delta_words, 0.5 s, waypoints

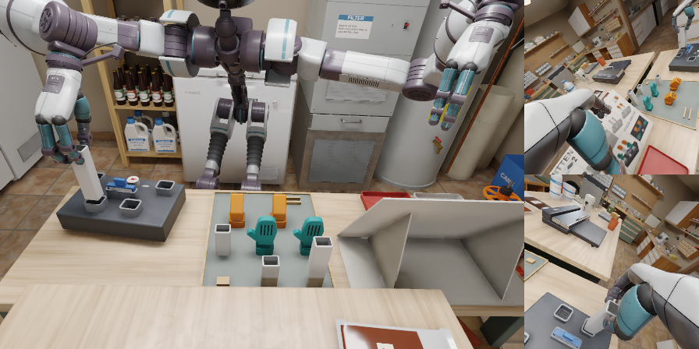R -381 379 575, 1 100 1, -13 1 -99, 22, tips 21 36 153, 34 78 155, 9 79 154. L 404 255 621, 0 100 -1, 52 0 85, 119, tips 22 14 152, 30 -130 154, 6 -130 154. Base. Camera 608, 3 59 81, 100 -5 0

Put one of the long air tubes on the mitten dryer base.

R down 2 tipaway 0 close 15t503524492i498487496m499488495 L right 0 B500500500
